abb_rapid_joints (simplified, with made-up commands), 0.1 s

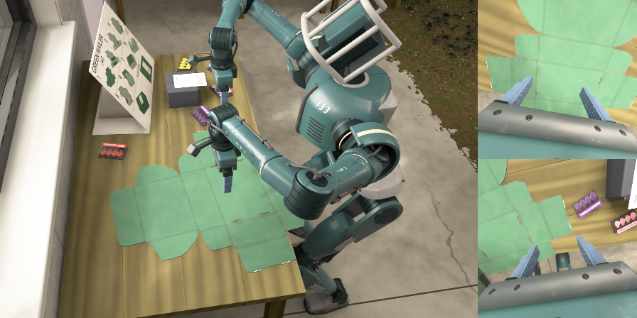R joints 122 45 -98 117 -64 93 -111, 366 -159 177, 0 0 -100, 3 -100 0, 75. L joints 119 38 -103 109 112 -88 71, 410 136 145, 0 0 -100, 7 -100 0, 93. Torso joints 264. Base. Camera 556 978 1111, -15 -67 -73, -98 19 3
T_ROB_R: MoveAbsJ [122.0,45.2,-98.5,116.6,-63.6,93.1,-111.4], v10, fine, tool0;
T_ROB_R: g_MoveTo 74.8;
T_ROB_L: MoveAbsJ [118.7,38.2,-103.5,108.6,112.4,-87.7,71.1], v10, fine, tool0;
T_ROB_L: g_MoveTo 93.4;
Set_torso [263.8];
Set_base [0.0,0.0,0.0];

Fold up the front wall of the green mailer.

T_ROB_R: MoveAbsJ [120.1,43.7,-99.3,119.1,-65.5,90.1,-109.8], v150, fine, tool0;
T_ROB_R: g_MoveTo 61.1;
T_ROB_L: MoveAbsJ [116.6,40.8,-106.9,117.5,108.2,-81.7,78.7], v400, fine, tool0;
T_ROB_L: g_MoveTo 86.3;
Set_base [-0.2,-0.2,0.0];
